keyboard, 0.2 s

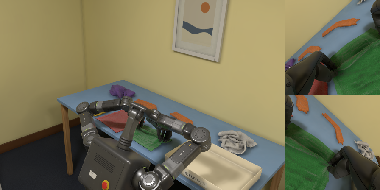R 152 906 1426, 0 100 0, 71 0 70, 0, tips 17 33 124, 22 49 125, 5 47 125, -12 47 122, -27 49 110. L 10 905 1568, 0 100 0, -71 0 -70, 1, tips 17 -35 125, 22 -52 126, 6 -50 126, -12 -47 122, -28 -49 109. Base. Camera 1721, 1 40 92, 100 -3 0

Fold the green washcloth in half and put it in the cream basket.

R> r15 L> r15 s1 x1
